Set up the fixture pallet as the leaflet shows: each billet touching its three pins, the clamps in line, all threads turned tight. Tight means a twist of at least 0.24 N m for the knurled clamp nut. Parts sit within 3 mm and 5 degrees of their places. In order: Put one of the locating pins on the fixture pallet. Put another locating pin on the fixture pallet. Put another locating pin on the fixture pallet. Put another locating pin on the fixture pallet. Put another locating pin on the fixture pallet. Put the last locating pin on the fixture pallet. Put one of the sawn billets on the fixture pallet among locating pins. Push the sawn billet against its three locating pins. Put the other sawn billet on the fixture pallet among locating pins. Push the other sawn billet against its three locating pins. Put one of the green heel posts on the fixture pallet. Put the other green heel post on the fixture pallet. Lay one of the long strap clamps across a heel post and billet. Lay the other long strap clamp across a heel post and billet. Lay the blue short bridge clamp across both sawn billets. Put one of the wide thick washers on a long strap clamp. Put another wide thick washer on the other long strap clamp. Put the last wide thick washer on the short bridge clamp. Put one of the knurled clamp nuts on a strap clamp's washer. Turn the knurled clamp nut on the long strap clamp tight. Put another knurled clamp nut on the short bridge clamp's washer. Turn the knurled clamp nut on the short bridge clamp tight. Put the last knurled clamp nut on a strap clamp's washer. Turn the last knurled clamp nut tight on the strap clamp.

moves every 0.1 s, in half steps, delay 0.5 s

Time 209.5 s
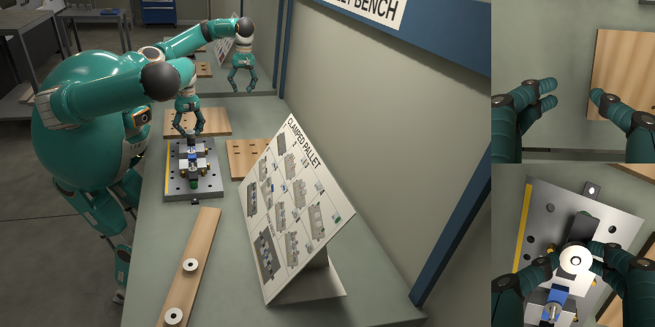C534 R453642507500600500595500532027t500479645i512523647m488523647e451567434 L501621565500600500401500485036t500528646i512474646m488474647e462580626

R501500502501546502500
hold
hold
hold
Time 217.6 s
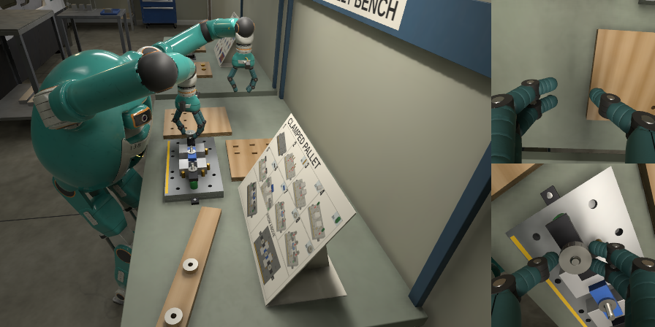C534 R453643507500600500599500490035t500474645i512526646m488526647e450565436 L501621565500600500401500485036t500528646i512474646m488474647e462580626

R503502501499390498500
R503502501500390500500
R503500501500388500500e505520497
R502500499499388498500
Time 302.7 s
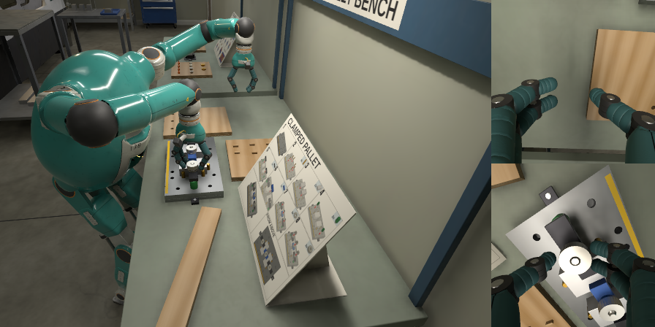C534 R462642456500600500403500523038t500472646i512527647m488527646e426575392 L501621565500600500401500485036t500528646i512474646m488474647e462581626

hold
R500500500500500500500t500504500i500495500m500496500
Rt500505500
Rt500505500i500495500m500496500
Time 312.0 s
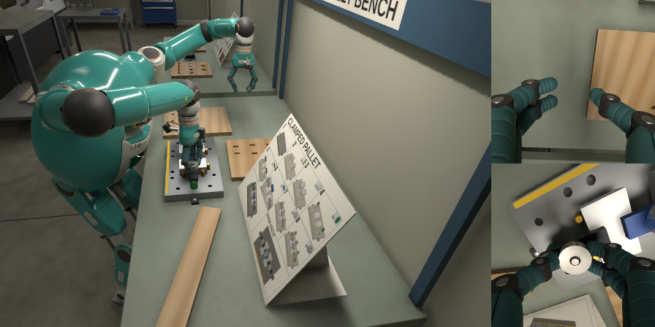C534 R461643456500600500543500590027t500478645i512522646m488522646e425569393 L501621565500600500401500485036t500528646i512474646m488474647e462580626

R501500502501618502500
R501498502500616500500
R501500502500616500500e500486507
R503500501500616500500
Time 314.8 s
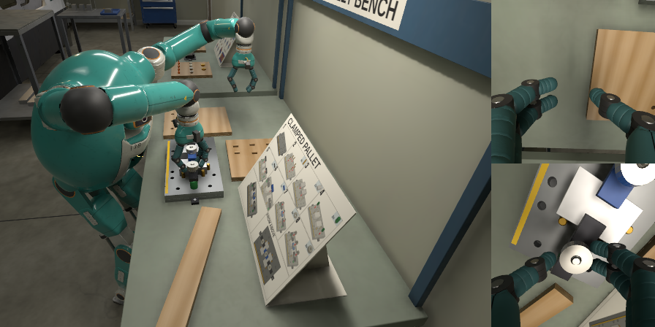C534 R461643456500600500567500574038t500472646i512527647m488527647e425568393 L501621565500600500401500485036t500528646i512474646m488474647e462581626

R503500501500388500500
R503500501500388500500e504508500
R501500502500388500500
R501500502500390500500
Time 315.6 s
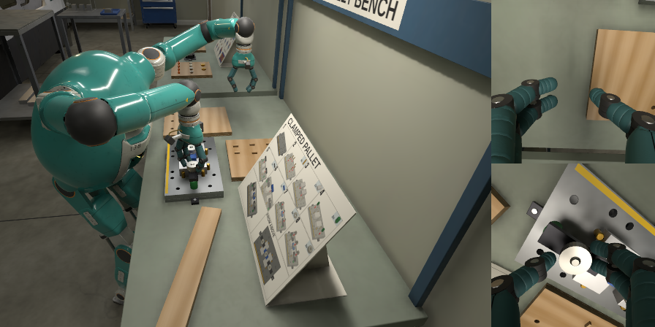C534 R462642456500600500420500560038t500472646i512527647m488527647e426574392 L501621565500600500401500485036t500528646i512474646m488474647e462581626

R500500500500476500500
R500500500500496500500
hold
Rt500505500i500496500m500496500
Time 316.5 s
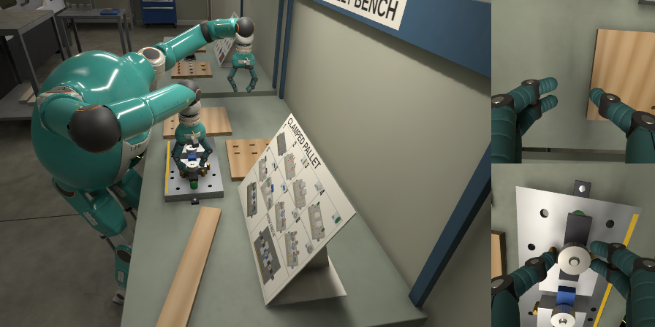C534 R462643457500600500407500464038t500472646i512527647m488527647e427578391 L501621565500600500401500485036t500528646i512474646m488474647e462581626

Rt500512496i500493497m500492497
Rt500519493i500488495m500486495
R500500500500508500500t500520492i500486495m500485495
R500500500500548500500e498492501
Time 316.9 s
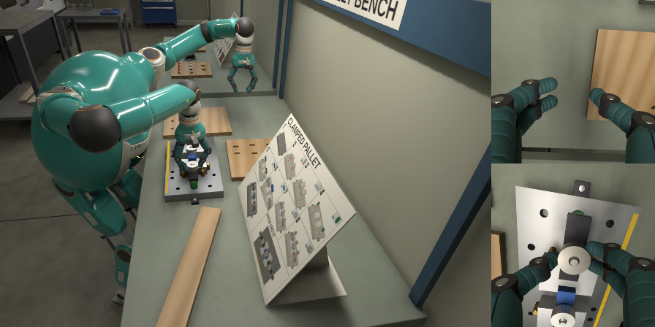C534 R462643457500600500407500464029t500476646i512521647m488523647e427578391 L501621565500600500401500485036t500528646i512474646m488474647e462581626

R499498498500590500500
R499498498500612500500e496486500
R499500498500616500500
R499498498500618500500e497484502
R497498499500618500500
R497498499500618500500e493480504
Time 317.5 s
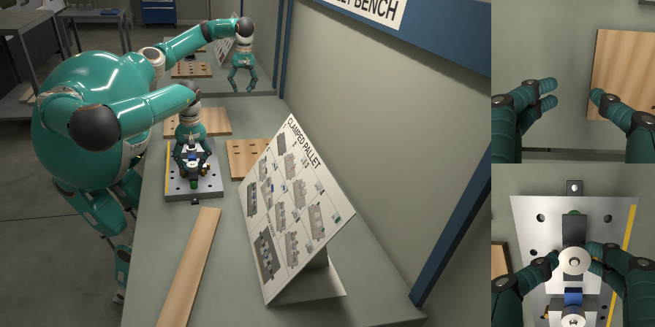C534 R462643456500600500400500497026t500478645i512521646m488522646e427576392 L501621565500600500401500485036t500528646i512474646m488474647e462581626

R497498499500618500500
R497498499500616500500
R497498499500618500500e497488502
R498498501500618500500
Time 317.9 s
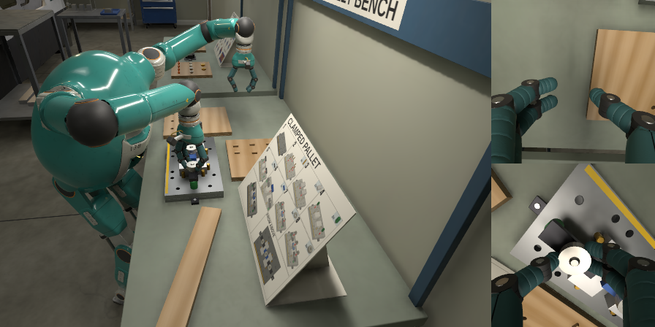C534 R462643456500600500425500566026t500478645i512521646m488522646e426574392 L501621565500600500401500485036t500528646i512474646m488474647e462581626

R498498501500616500500e496480505
R498498501503616501500
R498498501500618500500
R498498501500618500500e498482508
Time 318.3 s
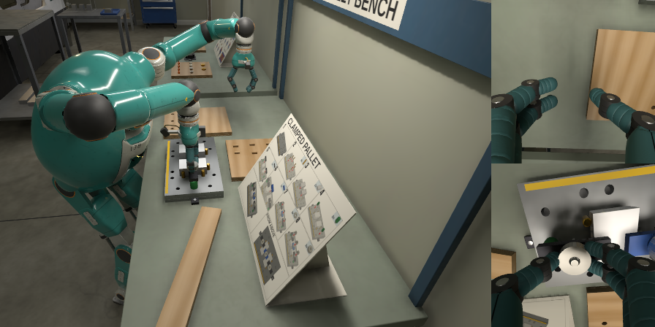C534 R461643456500600500513500599026t500479645i512521646m488522646e425571393 L501621565500600500401500485036t500528646i512474646m488474647e462581626

R499498503500616500500
R499498503500616500500
R501498502500618500500e500486507
R501498502500616500500
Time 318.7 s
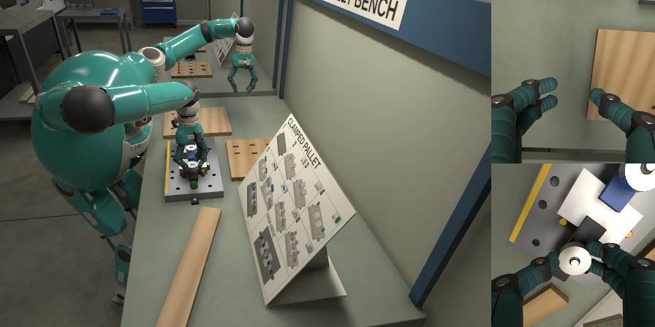C534 R461643456500600500584500554026t500479645i512521646m488522646e425568394 L501621565500600500401500485036t500528646i512474646m488474647e462581626

R501498502500618500500e498482508
R501498502502618499500
R501498502502608499500e495480508
R500498500500570500500
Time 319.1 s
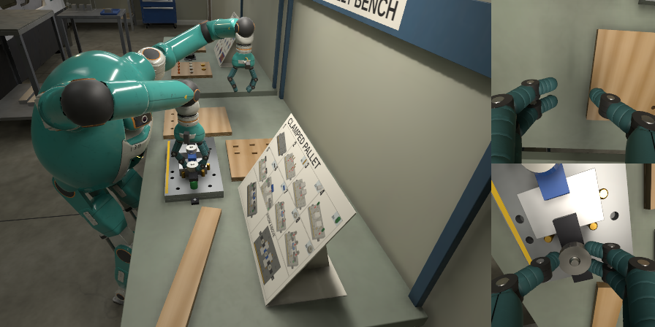C534 R461643457500600500599500483026t500479645i512521646m488522646e425565395 L501621565500600500401500485036t500528646i512474646m488474647e462581626

R500498500
R500498500500504500500
hold
Rt500514495i500489497m500488497
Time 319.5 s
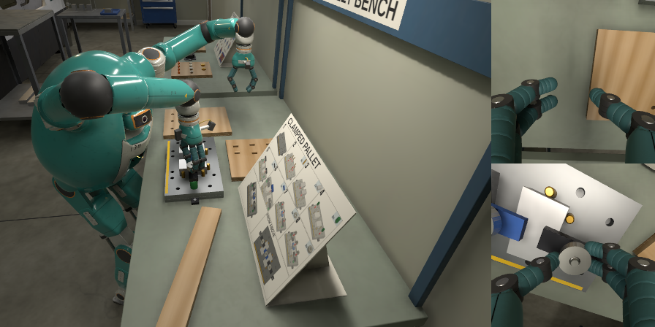C534 R461643457500600500551500414026t500479645i512521646m488522646e425562397 L501621565500600500401500485036t500528646i512474646m488474647e462581626

R500498500500498500500t500505499i500496499m500496499
R500498500500492500500t500499500i500501500m500501500
R500500500500476500500t500498500i500502500m500502500
R500500500500454500500t500497500i500503500m500503500
R497500499500426500500t500497500i500503500m500503500
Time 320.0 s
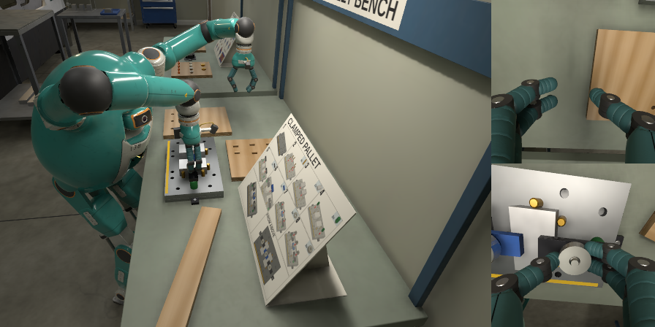C534 R462643457500600500532500405026t500478645i512521646m488522646e425560398 L501621565500600500401500485036t500528646i512474646m488474647e462581626

R497500499500400500500e500512493
R497500499500390500500t500498500i500502500
R499500498500386500500i500502500
R499502498500386500500t500499500e501514494
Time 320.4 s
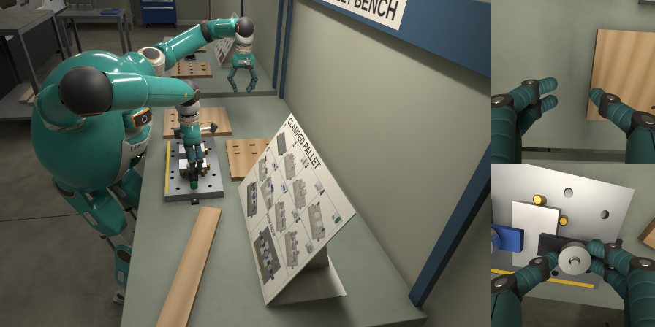C534 R462643457500600500544500410031t500476645i512523647m488524647e425561397 L501621565500600500401500485036t500528646i512474646m488474647e462581626

R499500498500388500500t500499500
R499500498500388500500
R499500498500386500500t500499500
R501500497500386500500e501508497
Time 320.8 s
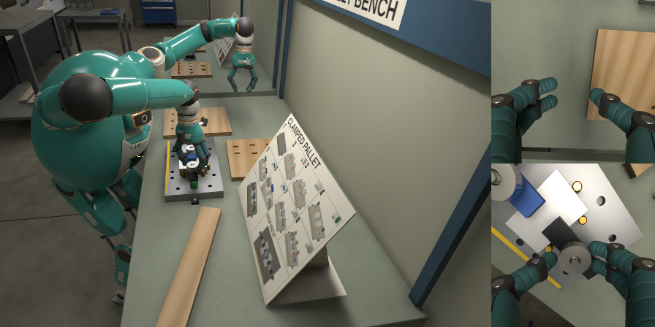C534 R461643457500600500592500462036t500473646i512526647m488527647e425563396 L501621565500600500401500485036t500528646i512474646m488474647e462581626

R502500499499388498500
R502500499499388498500
R502500499500386500500
R502500499500386500500e502512496
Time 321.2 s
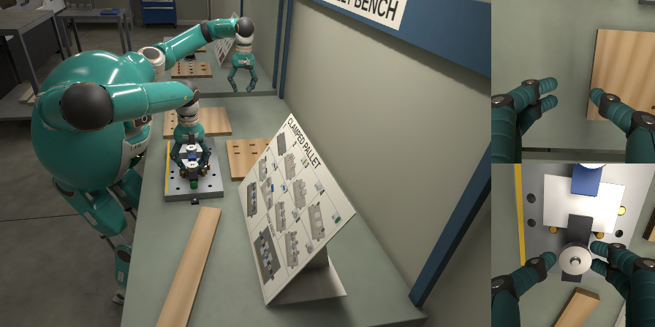C534 R461643457500600501590500543038t500472646i512527647m488527647e425567394 L501621565500600500401500485036t500528646i512474646m488474647e462581626

R502500499500388500500
R503500501499388498500
R501502502500388500500e506514499
R501500502500386500500
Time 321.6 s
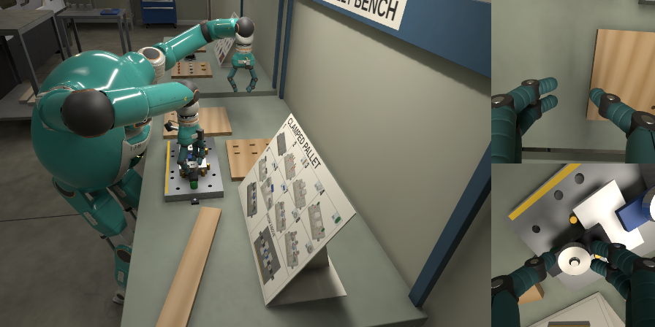C534 R461643456500600500529500596038t500471646i512527647m488527647e425570393 L501621565500600500401500485036t500528646i512474646m488474647e462581626

R502500499499394498500e503506501
R502500499499434498500
R500498500500476500500
hold
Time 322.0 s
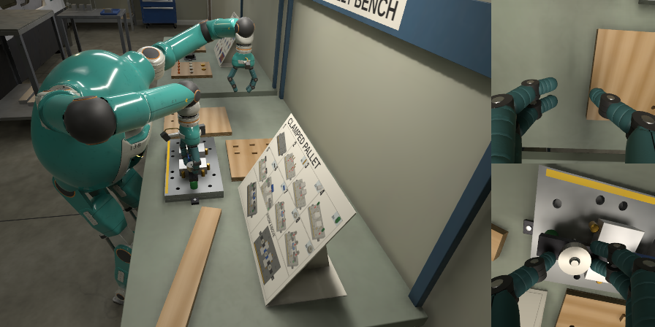C534 R462643456500600501440499580039t500471646i512527647m488527647e426574392 L501621565500600500401500485036t500528646i512474646m488474647e462581626

R500500500500500500500
Rt500504500i500496500m500496500
Rt500505500i500495500m500495500
Rt500505500i500495500m500495500
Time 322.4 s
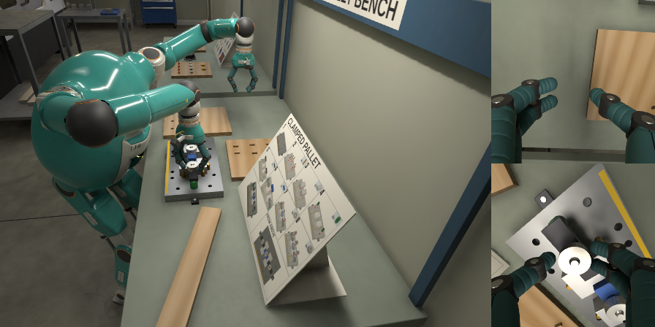C534 R462643456500600500409500540039t500471646i512527647m488527647e426575392 L501621565500600500401500485036t500528646i512474646m488474647e462581626

Rt500505500i500495500m500495500
Rt500501500i500495500m500499500
Rt500502499i500499499m500498499
Rt500510496i500493497m500492497
Rt500520493i500487495m500485495
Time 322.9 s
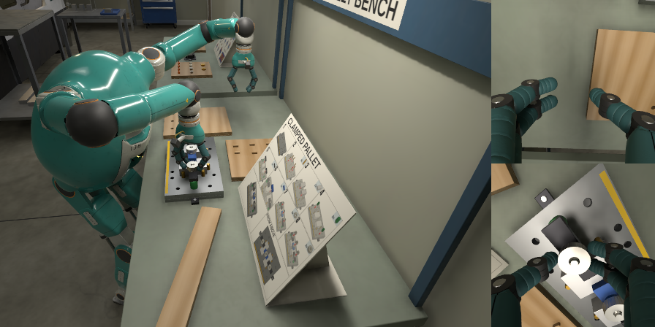C534 R462643456500600500408500540032t500475646i512524647m488524647e426575392 L501621565500600500401500485036t500528646i512474646m488474647e462581626

R500500500500506500500t500524490i500482494m500481493
R500500500500538500500
R500498500500572500500m500481493
R498498501500588500500
R498500501500590500500e499488503
R498500501500592500500
R498498501500592500500e496484505
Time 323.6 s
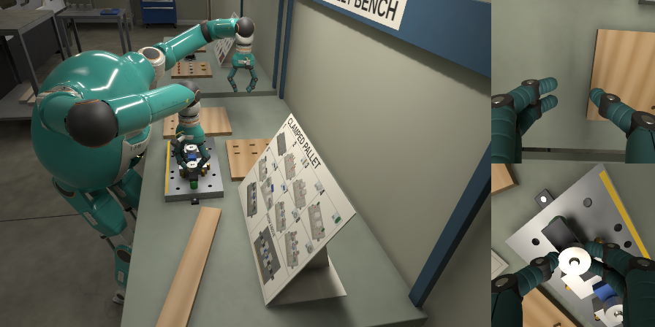C534 R462643456500600500410500545026t500478645i512520646m488522646e426575392 L501621565500600500401500485036t500528646i512474646m488474647e462581626

R498498501500590500500
R498498501500588500500
R498498501500578500500
R498500501500566500500e498486504
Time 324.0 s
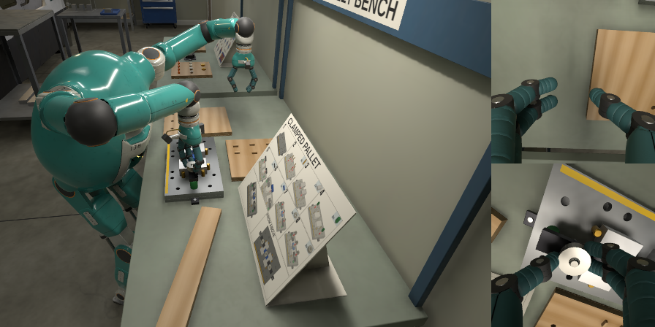C534 R461643456500600500447500585026t500478645i512520646m488522646e426573392 L501621565500600500401500485036t500528646i512474646m488474647e462581626

R498500501500558500500
R500498500500556500500
R500498500501556502500
R498498501500556500500
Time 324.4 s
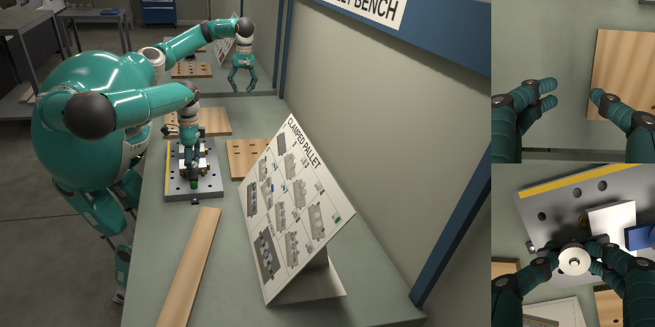C534 R461643456500600500511500599026t500478645i512520646m488522646e425571393 L501621565500600500401500485036t500528646i512474646m488474647e462581626

R498498501500556500500
R498500501500556500500e498488504
R498498501500556500500
R498498501500556500500
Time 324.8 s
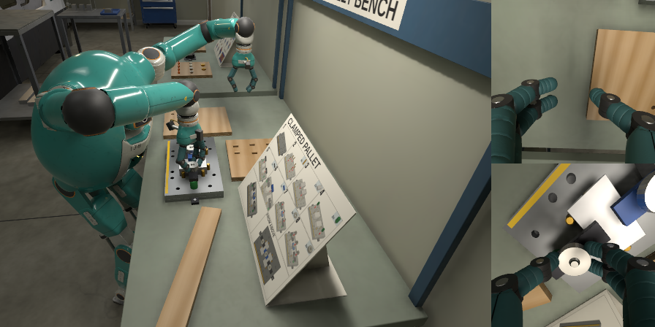C534 R461643457500600500558500581026t500478645i512520646m488522646e425569393 L501621565500600500401500485036t500528646i512474646m488474647e462581626

R498498501500556500500
R498498501500558500500
R498498501500558500500
R498498501501554502500e499488506
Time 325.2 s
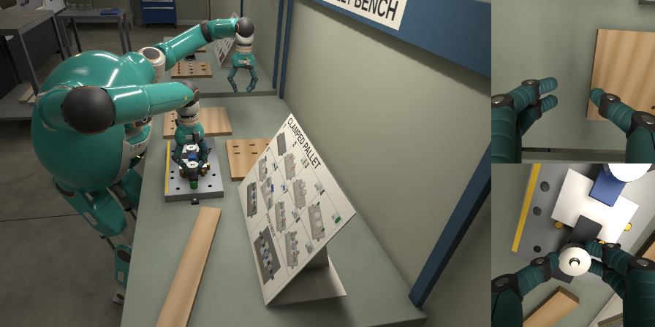C534 R461643457500600500583500555026t500478645i512520646m488522646e425568394 L501621565500600500401500485036t500528646i512474646m488474647e462581626

R500500500501542502500
R499500498500528500500
R499498498500522500500
R499498498500520500500
